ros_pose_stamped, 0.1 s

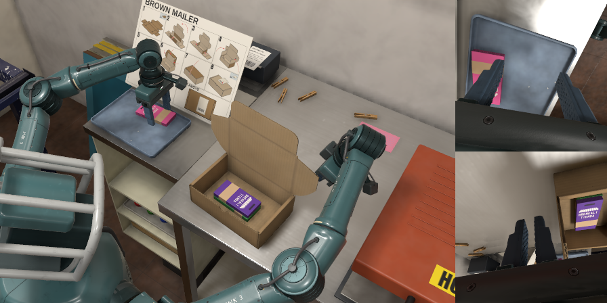R 594 -264 165, 11 41 -91, -99 4 -10, 10. L 524 240 112, 0 -1 -100, -99 -15 0, 66. Base. Camera -92 -545 1041, 51 43 -75, 64 -77 0
right_pose: {position: {x: 0.5938, y: -0.2642, z: 0.1650}, orientation: {x: -0.684, y: 0.697, z: 0.111, w: 0.186}}
right_gripper: {position: 0.0102}
left_pose: {position: {x: 0.5239, y: 0.2396, z: 0.1118}, orientation: {x: 0.758, y: -0.652, z: 0.004, w: 0.005}}
left_gripper: {position: 0.0657}
base: {forward: 0.0000, left: 0.0000, turn_left: 0.000}

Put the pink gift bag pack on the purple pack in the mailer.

right_pose: {position: {x: 0.5939, y: -0.2646, z: 0.1649}, orientation: {x: -0.684, y: 0.697, z: 0.111, w: 0.186}}
left_pose: {position: {x: 0.5524, y: 0.2832, z: 0.1118}, orientation: {x: 0.764, y: -0.645, z: 0.005, w: 0.001}}
